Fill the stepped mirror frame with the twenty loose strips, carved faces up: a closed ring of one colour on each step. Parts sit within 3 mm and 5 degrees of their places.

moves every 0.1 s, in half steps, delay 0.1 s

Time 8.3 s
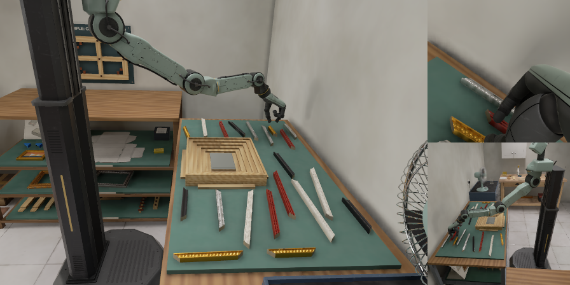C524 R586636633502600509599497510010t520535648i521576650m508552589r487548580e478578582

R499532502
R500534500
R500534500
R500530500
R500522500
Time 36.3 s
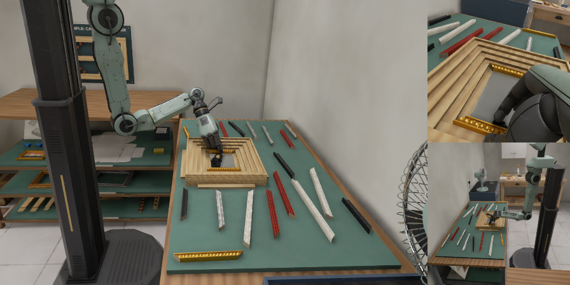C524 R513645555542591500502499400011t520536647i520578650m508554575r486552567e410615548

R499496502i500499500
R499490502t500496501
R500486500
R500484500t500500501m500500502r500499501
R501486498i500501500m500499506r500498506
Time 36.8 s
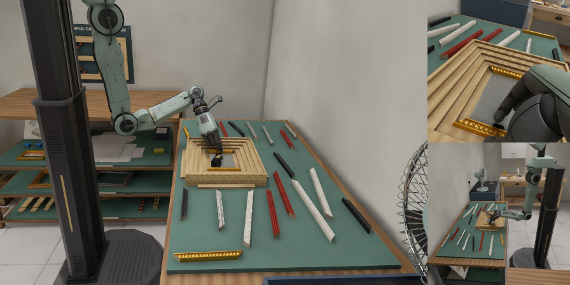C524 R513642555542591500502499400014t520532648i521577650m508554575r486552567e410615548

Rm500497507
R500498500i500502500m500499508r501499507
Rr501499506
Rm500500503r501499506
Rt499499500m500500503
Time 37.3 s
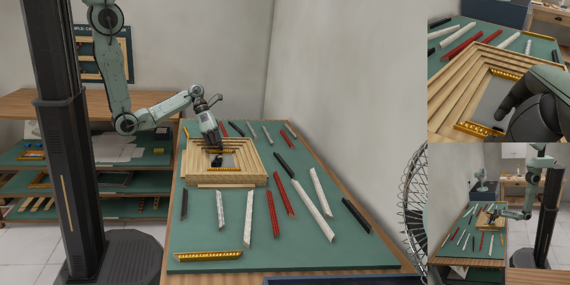C524 R513641555542591500502499400013t520534648i521580650m508552585r487549577e410615549

R500492493499500502500r500500502
R499480483m500500503
R498466457499500502500m500501502
R496454425501500503500m500501502
R493464400500500504500
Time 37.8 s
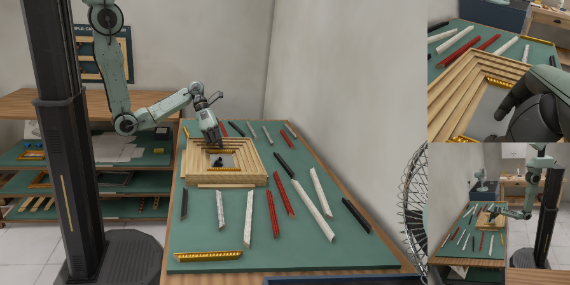C524 R513635548541591500503499400014t519533648i521580650m508552588r487549580e410615548

R491482383499498506500
R492492378499498506500
R493496379497500505500
R492498381497500505500
R492498381497500505500
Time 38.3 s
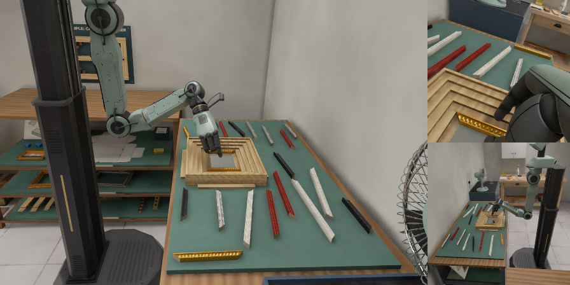C524 R510631516535594501504499400014t519533648i521580650m508552589r487549580e407616545

R492498381498500503500
R493498379498498503500
R493498379497498505500
R493498377497500505500
R492498374497500505500
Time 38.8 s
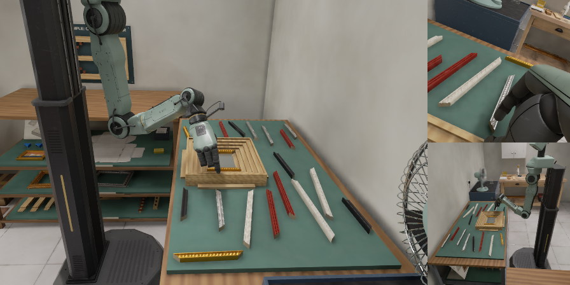C524 R508631483531595501506499400014t519533648i521580650m508552589r487549580e411615541

R492498374496500507500
R494498375496500507500
R494498375497500505500
R492498374497500505500
R492498374497498505500
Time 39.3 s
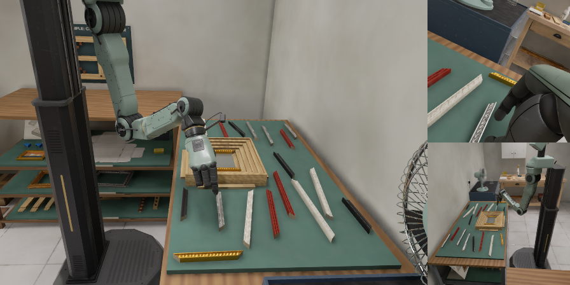C524 R506630449525597501508499400014t519533648i521580650m508552589r487549580e422613529

R494498375497498505500
R494498375499500506500
R493498377499500506500
R493498379497500505500
R495508396497500505500
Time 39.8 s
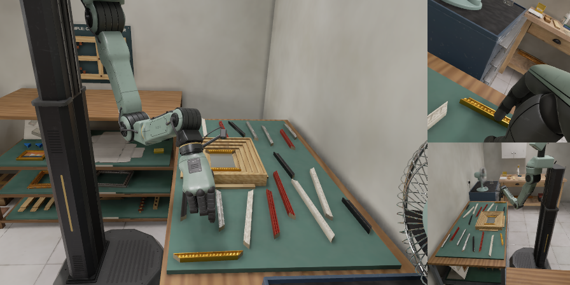C524 R503630414520598501509499400014t519533648i521580650m508552589r487549580e432604509

R496522425
R499528455497500501500
R502524480
R502516497
hold
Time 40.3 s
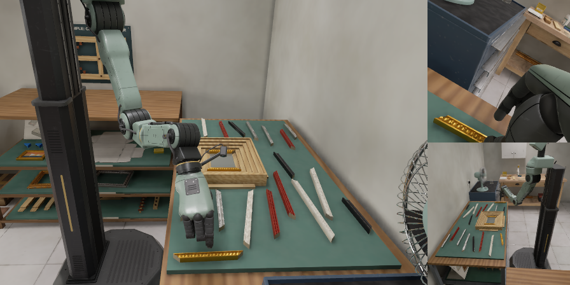C524 R502635399518598500510498401014t519533648i521580650m508552589r487549580e436598498

hold
hold
R500514500
R501526498
R503534499
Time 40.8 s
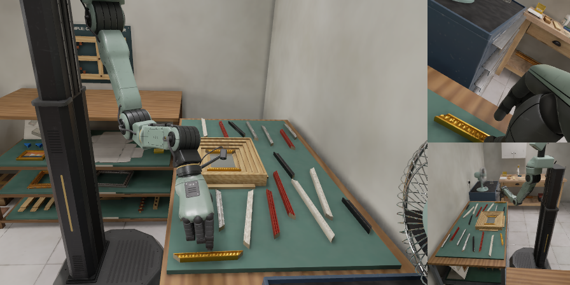C524 R502638399518598500510498400014t519533648i521580650m508552589r487549580e435598498

R504534498
R501534498499498502500
R500530500
R500524500
R500514500
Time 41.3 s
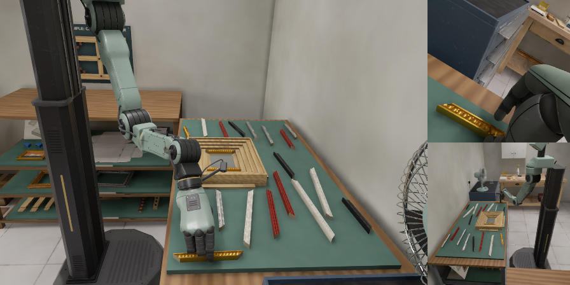C524 R503647399517599499511498401014t519533648i521580650m508552589r487549580e435599499

R500506500
hold
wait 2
Rt500503500i500497500
Rt500504500i500496500
Ri500496500
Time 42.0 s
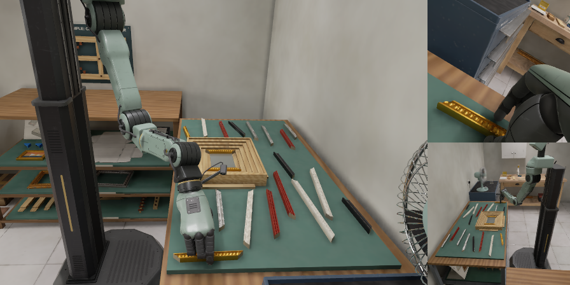C524 R503648399517599499511497401012t519534648i521579650m508552589r487549580e435599499

Rt500503500i500495500
Rt500503500i501495500
Rt500503500i501495500
Rt500503500i501495500
Rt500503499i500496499
